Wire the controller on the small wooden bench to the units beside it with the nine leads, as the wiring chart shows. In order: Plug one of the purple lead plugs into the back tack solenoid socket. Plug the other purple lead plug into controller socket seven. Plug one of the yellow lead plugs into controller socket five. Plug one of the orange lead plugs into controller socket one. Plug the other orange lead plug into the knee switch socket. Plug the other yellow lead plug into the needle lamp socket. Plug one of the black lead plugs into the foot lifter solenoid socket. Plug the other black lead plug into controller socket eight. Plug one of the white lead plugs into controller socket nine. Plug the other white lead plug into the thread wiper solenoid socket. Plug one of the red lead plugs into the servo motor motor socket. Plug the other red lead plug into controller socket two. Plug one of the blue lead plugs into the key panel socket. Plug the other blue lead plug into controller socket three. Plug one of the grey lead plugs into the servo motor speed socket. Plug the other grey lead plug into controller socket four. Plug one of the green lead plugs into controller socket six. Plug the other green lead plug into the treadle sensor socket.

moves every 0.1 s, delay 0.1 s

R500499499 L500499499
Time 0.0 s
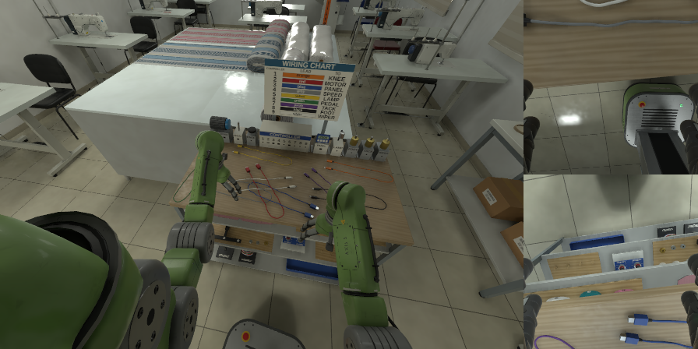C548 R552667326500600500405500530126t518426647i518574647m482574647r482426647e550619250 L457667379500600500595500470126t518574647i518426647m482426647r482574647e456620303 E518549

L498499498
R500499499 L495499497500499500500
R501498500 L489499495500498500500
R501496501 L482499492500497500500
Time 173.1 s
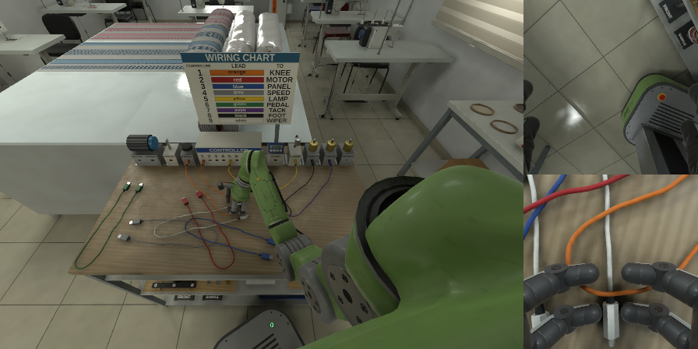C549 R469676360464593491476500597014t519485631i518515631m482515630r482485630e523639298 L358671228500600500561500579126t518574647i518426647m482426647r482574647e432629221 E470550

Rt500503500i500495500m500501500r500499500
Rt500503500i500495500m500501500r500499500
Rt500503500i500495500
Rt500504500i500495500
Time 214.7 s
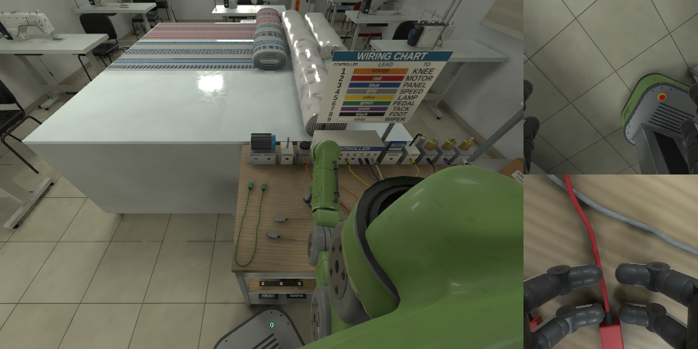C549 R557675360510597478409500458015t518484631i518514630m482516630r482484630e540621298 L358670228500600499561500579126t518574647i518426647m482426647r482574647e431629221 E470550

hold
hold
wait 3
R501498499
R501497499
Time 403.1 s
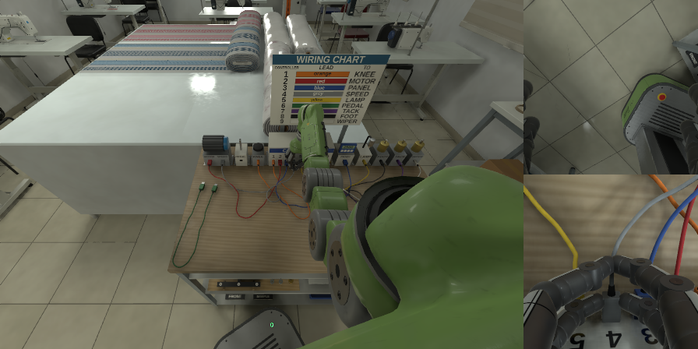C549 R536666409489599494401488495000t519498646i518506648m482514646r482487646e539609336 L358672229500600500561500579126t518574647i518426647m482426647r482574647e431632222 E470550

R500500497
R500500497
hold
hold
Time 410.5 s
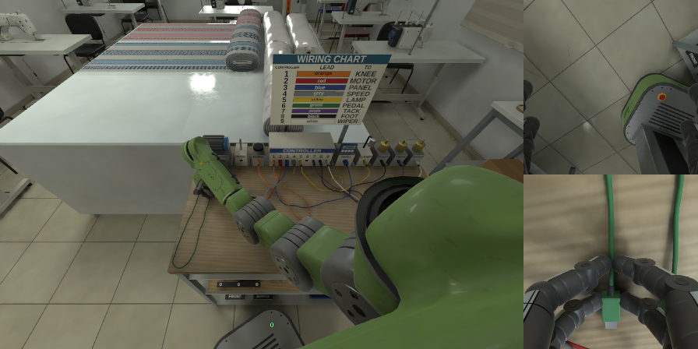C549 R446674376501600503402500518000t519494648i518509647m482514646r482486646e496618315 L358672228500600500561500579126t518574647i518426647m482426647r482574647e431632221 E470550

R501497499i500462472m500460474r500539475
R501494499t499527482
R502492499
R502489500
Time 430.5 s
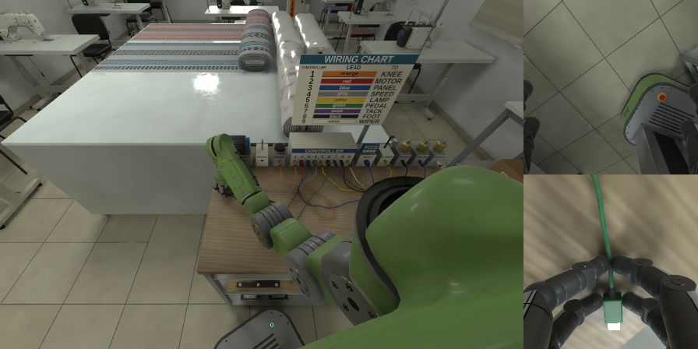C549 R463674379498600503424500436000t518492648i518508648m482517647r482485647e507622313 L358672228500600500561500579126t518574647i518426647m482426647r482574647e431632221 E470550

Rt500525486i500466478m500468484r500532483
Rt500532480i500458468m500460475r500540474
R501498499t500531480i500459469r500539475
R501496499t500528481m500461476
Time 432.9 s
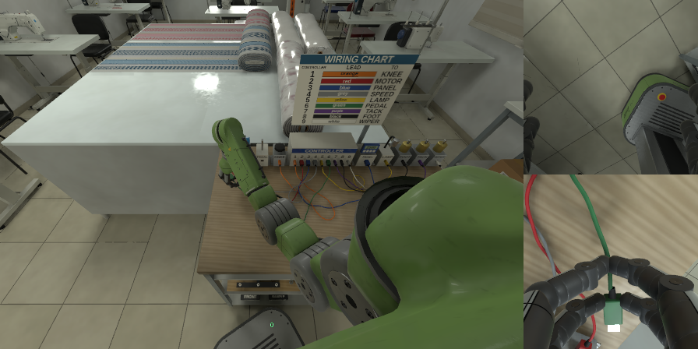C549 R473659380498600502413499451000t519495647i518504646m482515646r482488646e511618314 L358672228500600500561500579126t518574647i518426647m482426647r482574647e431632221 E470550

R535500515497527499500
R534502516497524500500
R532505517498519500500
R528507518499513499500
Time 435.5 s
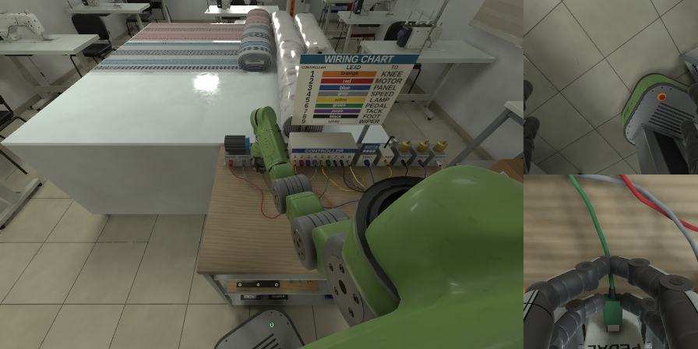C549 R500666404499600497400499500000t519495646i518504646m482515646r482488646e520612332 L358672228500600499561500579126t518574647i518426647m482426647r482574647e431632220 E470550

R501498508
R501499508
R501499509
R501499509
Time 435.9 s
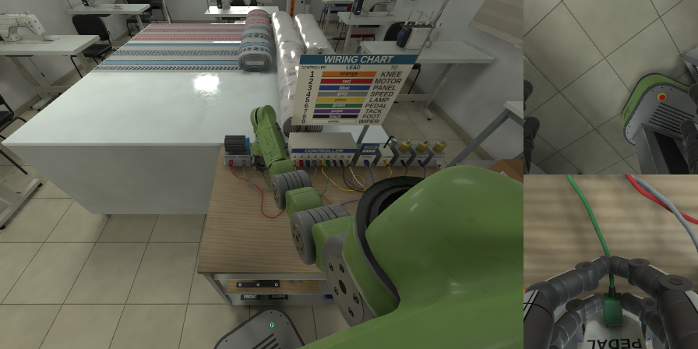C549 R499667407499600497400499501000t519495646i518504646m482515646r482488646e519610335 L358672228500600500561500579126t518574647i518426647m482426647r482574647e431632221 E470550

R501499507501500501500
hold
R501499505501500500500
R501499503
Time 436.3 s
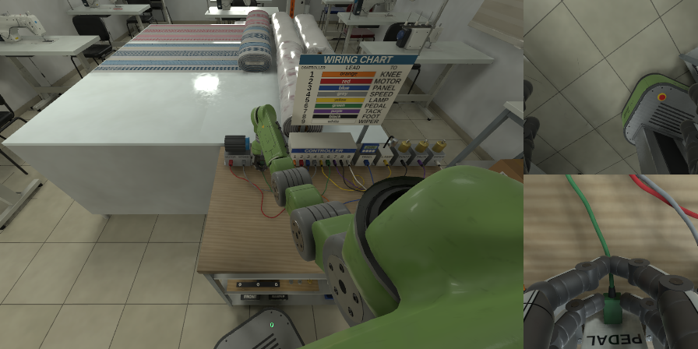C549 R499667408498600497400498501000t519495646i518504646m482515646r482487646e519609336 L358672229500600500561500579126t518574647i518426647m482426647r482574647e431632222 E470550

R501499501
R501499498
R501499496
hold
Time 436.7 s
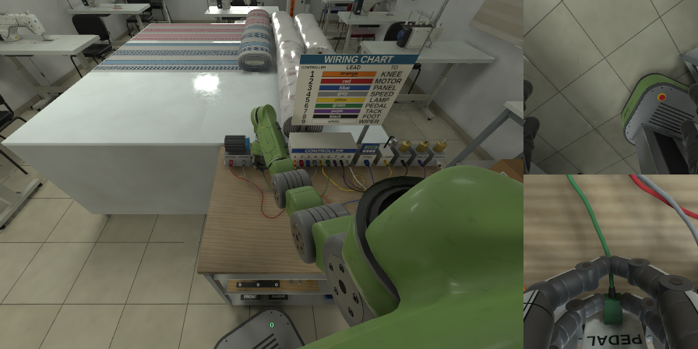C549 R500666407498600497400498501000t519495646i518504646m482515646r482488646e520610334 L358672228500600499561500579126t518574647i518426647m482426647r482574647e431632221 E470550

hold
hold
Rt500524484i500466475m500465479r500535478
Rt500509493i500484489m500479490r500519490
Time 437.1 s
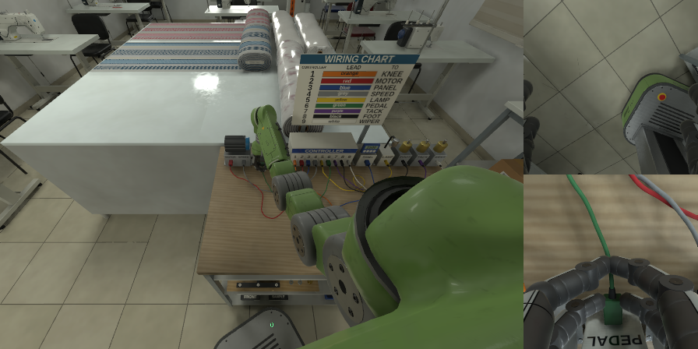C549 R500666406498600498400498501000t519495646i518504646m482515646r482488646e520611333 L358672228500600499561501579126t518574647i518426647m482426647r482574647e431632220 E470550

Rt500491499i500508499m500499499r500499499
Rt500485501i500517501m500506501r500492501
Rm500507501r500491501
Rt500491501m500506501r500491501
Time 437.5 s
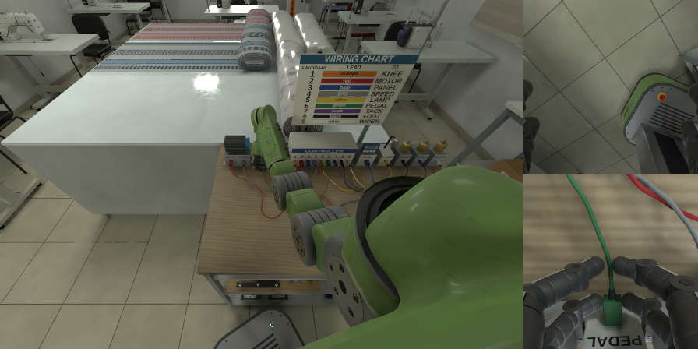C549 R500666406498600497400498501012t519484646i518513646m482518646r482483646e520611333 L358672228500600499561500579126t518574647i518426647m482426647r482574647e431632220 E470550

Rm500503500r500496500
Rm500501500r500499500
R501498499m500499500r500502500
R501496499
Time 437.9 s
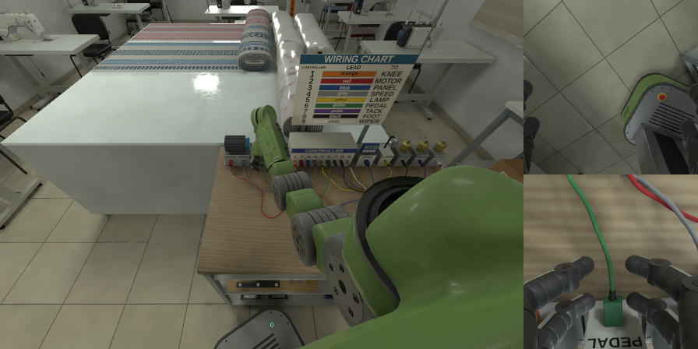C549 R500666406498600497400498501025t519479646i518520647m482522647r482478647e520611333 L358672228500600499561500579126t518574647i518426647m482426647r482574647e431632220 E470550

R501492498r500501500
R500487496
R502484491
R506483484
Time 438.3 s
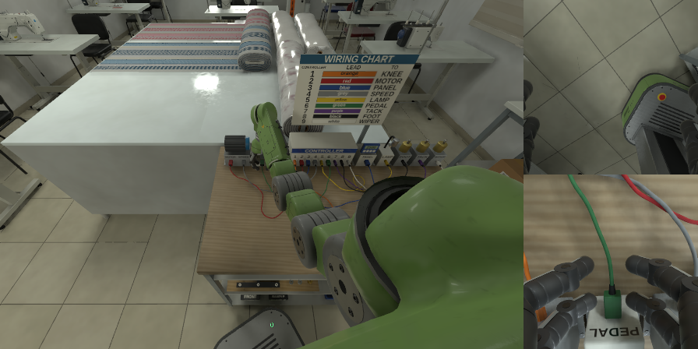C549 R500662405498600498400498501026t519479646i518521647m482521647r482479647e520611332 L358672228500600499561500579126t518574647i518426647m482426647r482574647e431632220 E470550

R513483478501500500500
R520485472
R526488469
R532490468
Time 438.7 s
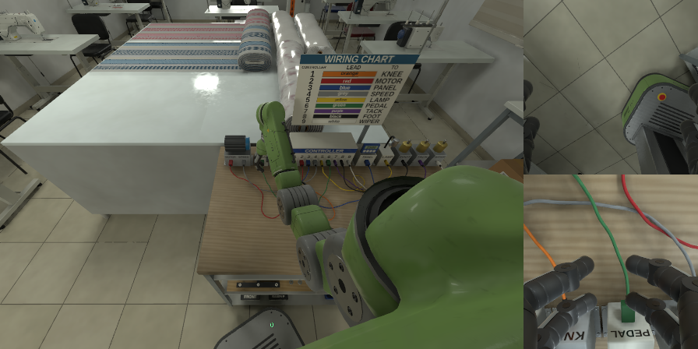C549 R506656395498600500400498501026t519479646i518521647m482521647r482479647e523615324 L358672228500600499561500579126t518574647i518426647m482426647r482574647e431632220 E470550

R535491468499500499500
R535492469
R535492469499500499500
R535492469
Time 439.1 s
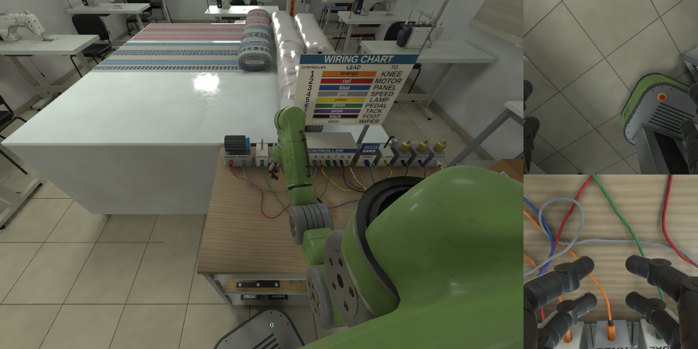C549 R520651382498600500400498501026t519479646i518521647m482521647r482479647e530617312 L358672228500600499561500579126t518574647i518426647m482426647r482574647e431632221 E470550

R533492470499500499500
R530493473
R524494479
R516496486
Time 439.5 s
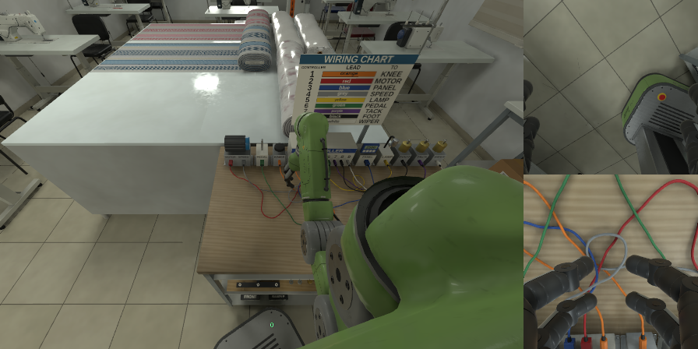C549 R534648370499600501400499501026t519479646i518521647m482521647r482479647e535614299 L358672228500600500561500579126t518574647i518426647m482426647r482574647e431632221 E470550

R509498493
R504500497
Re499491495
hold
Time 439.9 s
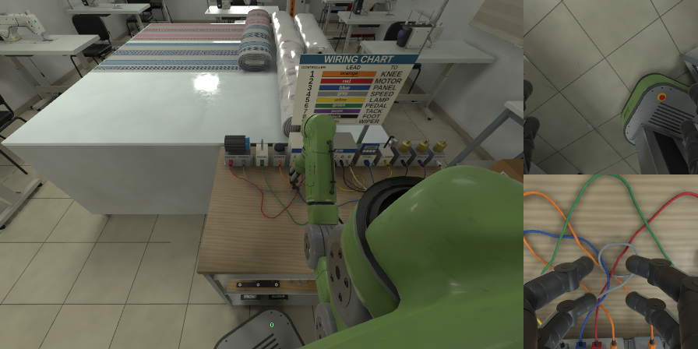C549 R537647367499600500400499501026t519479646i518521647m482521647r482479647e536613295 L358672228500600499561500579126t518574647i518426647m482426647r482574647e431632221 E470550

hold
hold
hold
hold
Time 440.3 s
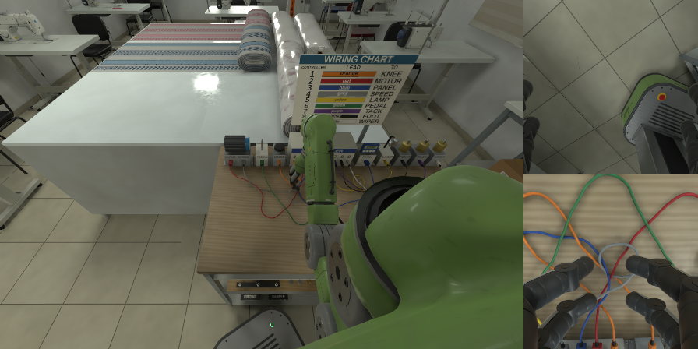C549 R537647367499600500400499501026t519479646i518521647m482521647r482479647e536613295 L358672228500600499561500579126t518574647i518426647m482426647r482574647e431632221 E470550

hold
hold
hold
hold
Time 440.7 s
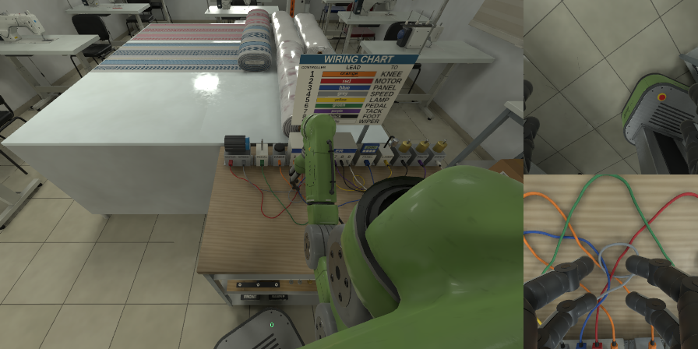C549 R537648367499600500400499501026t519479646i518521647m482521647r482479647e536613295 L358672228500600499561500579126t518574647i518426647m482426647r482574647e431632221 E470550

done
